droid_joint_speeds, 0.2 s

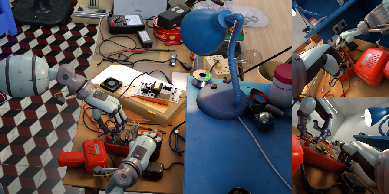R joints 29 10 -50 81 -41 -27 71, 659 40 35, 67 27 -69, 66 22 72, 0, tips 63 92 85, 23 60 117, 5 63 124, -12 58 118. L joints 49 43 -56 87 84 -45 -29, 609 151 61, 12 -21 -97, -55 80 -24, 21, tips 17 -27 124, 21 -63 126, 4 -63 125, -10 -40 66. Torso joints 249. Camera -59 -654 1029, 55 55 -62, 74 -67 6

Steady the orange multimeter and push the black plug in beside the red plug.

[0.00, 0.00, 0.00, 0.00, 0.00, 0.00, 0.00, 1.00, 0.000, 0.000, 0.000, 0.000, 0.000, 0.000, 0.000, 0.000, 0.000, 0.000, 0.000, 0.000, 0.08, 0.03, 0.02, 0.09, -0.02, -0.09, 0.12, 0.79, 0.000, 0.000, 0.000, 0.000, 0.000, 0.000, 0.000, 0.000, 0.000, 0.000, 0.000, 0.000, 0.000]
